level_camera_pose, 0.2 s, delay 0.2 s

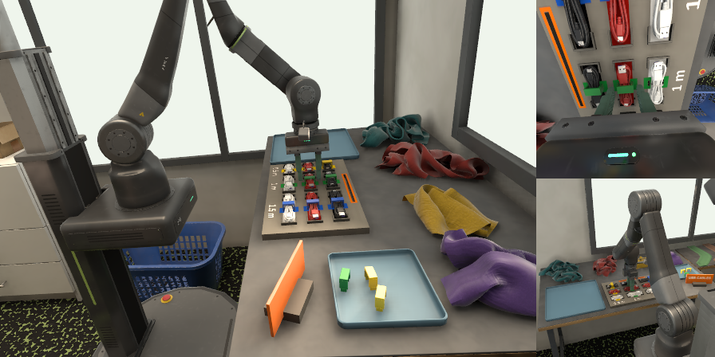R 69 392 859, 0 100 -1, -100 0 5, 39. Base. Camera 433, -5 41 91, 99 11 0
R517598465500600499400500505039 B500500500

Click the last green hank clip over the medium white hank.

R517595464500600499400500504039
